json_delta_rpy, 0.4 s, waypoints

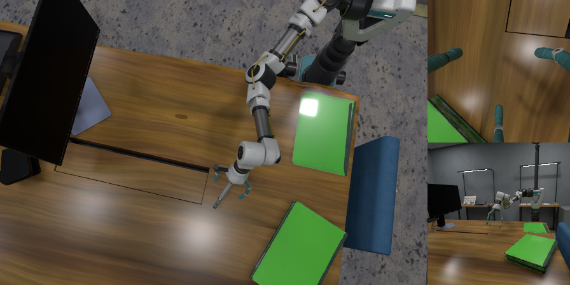R 844 -447 131, 42 -19 -89, -80 37 -46, 126, tips 0 -69 200, 60 35 200, -60 35 200. Base. Camera 966 -475 1418, -24 -4 -97, -19 98 1

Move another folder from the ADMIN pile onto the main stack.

{"arm": {"position": {"x": -4.4, "y": -0.7, "z": 3.9}, "rotation": {"roll": 0.1, "pitch": -0.3, "yaw": 0.0}, "thumb": {"thumb_x": 0.0, "thumb_y": -0.2, "thumb_z": 0.0}, "index": {"index_x": 0.0, "index_y": 0.4, "index_z": -0.1}, "middle": {"middle_x": -0.3, "middle_y": 0.1, "middle_z": 0.0}}, "base": {"forward": -57.6, "left": 14.6, "turn_left": 4.6}}
